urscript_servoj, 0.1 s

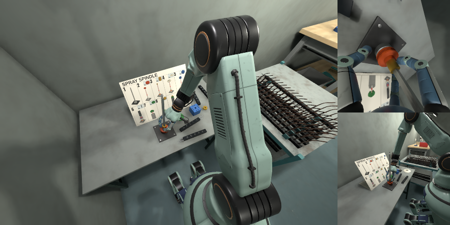R joints 9 31 118 49 44 -154, 359 63 66, -11 53 -84, -17 83 54, 50, tips 0 -62 147, 11 10 145, -17 15 145. Torso joints 192. Base. Camera 42 181 728, 51 -23 -83, -41 -91 0
servoj([0.1587, 0.5475, 2.0670, 0.8518, 0.7744, -2.6825])
rq_move(165)
set_thumb([0.000, -0.062, 0.147])
set_index([0.011, 0.010, 0.145])
set_middle([-0.017, 0.015, 0.145])
set_torso([0.192])
set_base([0.000, 0.000, 0.0000])

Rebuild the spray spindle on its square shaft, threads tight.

servoj([0.1598, 0.5478, 2.0670, 0.8518, 0.7739, -2.6819])
rq_move(155)
set_thumb([0.000, -0.063, 0.146])
set_index([0.015, 0.012, 0.144])
set_middle([-0.021, 0.017, 0.144])
set_base([0.000, 0.000, 0.0002])
